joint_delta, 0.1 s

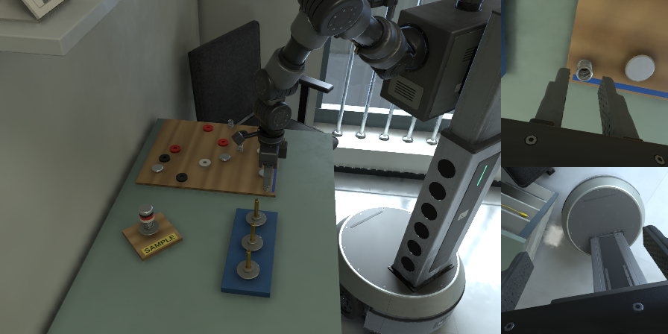R joints 140 -5 -93 112 -60 42 -142, 312 56 1075, 0 0 -100, 0 -100 0, 110. L joints 21 131 -86 128 -25 4 -38, 88 613 839, 0 0 -100, 77 -63 0, 30. Torso joints 636. Base. Camera -642 1152 1616, 64 -42 -64, -53 -85 2

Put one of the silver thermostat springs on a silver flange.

R500500500499500500500500 L500495498498501497500500
